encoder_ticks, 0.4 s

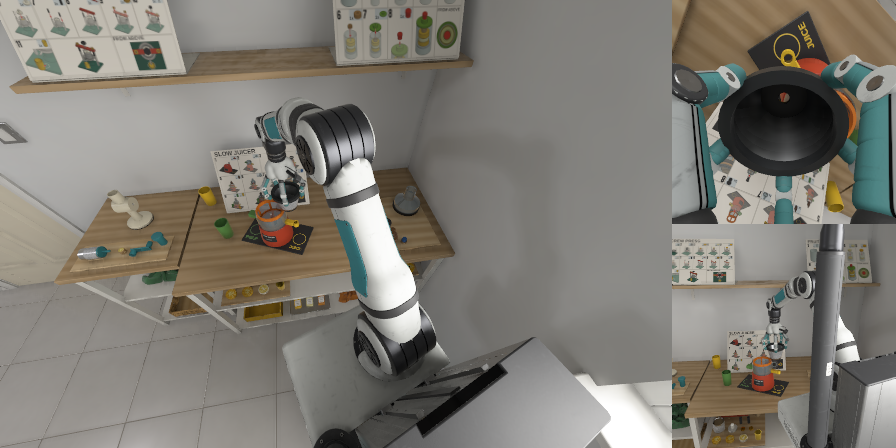R joints -4 33 84 0 63 -51, 665 37 1044, 0 -1 -100, 58 81 -1, 104, tips 0 -62 147, 59 -20 147, 36 48 147, -34 47 146, -57 -19 147. Torso joints 707. Base. Camera 11 153 1647, 56 -28 -78, -45 -89 0
2007,2429,3002,2043,2761,1473,104,0,-62,147,59,-20,147,36,48,147,-34,47,146,-57,-19,147,707,0,0,2048

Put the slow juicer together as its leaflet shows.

1939,2517,2872,2047,2800,1539,89,0,-48,146,34,-12,144,22,29,144,-20,27,143,-33,-12,143,707,0,0,2048
